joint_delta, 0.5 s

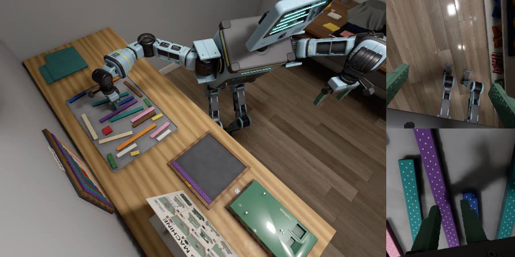R joints 120 134 -90 86 93 -88 16, 54 -760 49, 1 0 -100, -90 -44 -1, 28. L joints 156 37 -92 95 -61 105 -118, 477 182 296, 0 0 -100, 0 -100 0, 110. Torso joints 321. Base. Camera 858 -560 948, -51 17 -85, 28 96 3

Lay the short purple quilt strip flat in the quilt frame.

R499500501503499500503500 L498500499498499500497500 B510505499
